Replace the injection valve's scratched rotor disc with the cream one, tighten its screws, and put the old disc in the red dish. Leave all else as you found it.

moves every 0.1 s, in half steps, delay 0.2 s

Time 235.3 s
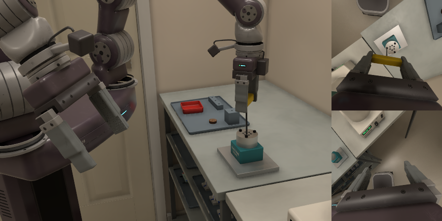C522 R474556359548587490467508406094e411466408 L547579447500600500542501591075e496481469

L498498499500440500500
L499498502500480500500
hold
hold
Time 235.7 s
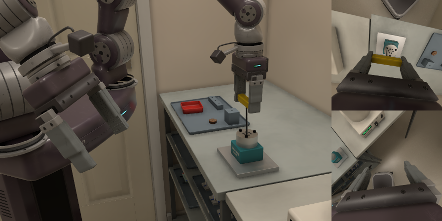C522 R474556359548587490467508406094e411466408 L547579446500600500480500598075e496481469

L498500499500500500500
L498502499
L500504500
L499506502
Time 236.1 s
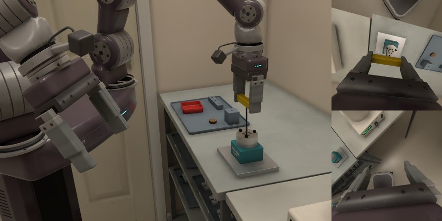C522 R474556359548587490467508406094e411466408 L547580446500600500476500597075e496481469

L499506502
L499506502
hold
hold
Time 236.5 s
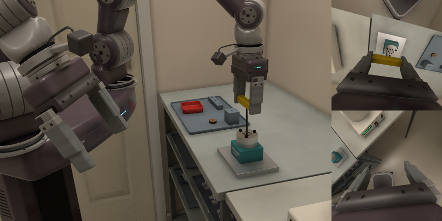C522 R474556359548587490467508406094e411466408 L547580446500600499476501597075e497481468

L498484503500496500500
L497466508500484500500
L495468521502446501500
L490486535502408501500
L491496540500390500500
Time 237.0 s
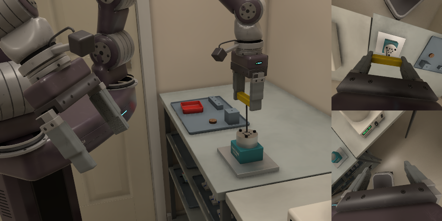C522 R474556359548587490467508406094e411466408 L547577447500600499471501596075e495480469

L491500543502386501500
L490502542503388500500
L490502542503388500500
L490502542502386501500
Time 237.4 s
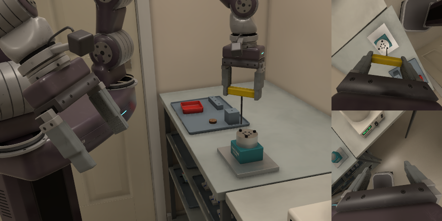C522 R474556359548587490467508406094e411466408 L545575455500600499411500546075e492478474

L491502540502394501500
L494500525503436500500
L497498508501478498500
hold
